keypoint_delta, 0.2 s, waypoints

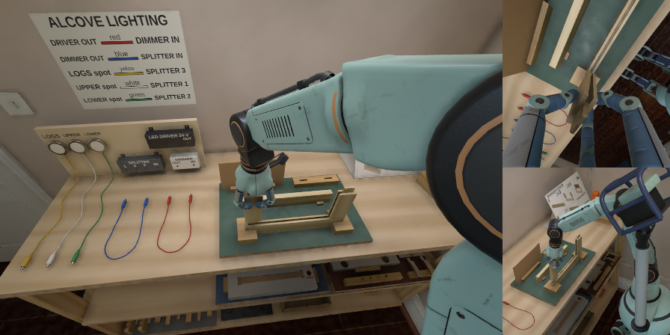R 6 474 361, 0 100 8, 10 8 -99, 19, tips 0 -21 146, 12 10 143, -11 10 143. Base. Camera 664, 0 69 72, 100 0 0

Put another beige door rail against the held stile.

R499515501503501485500499512t500508497i497496498m503496498 B500500500
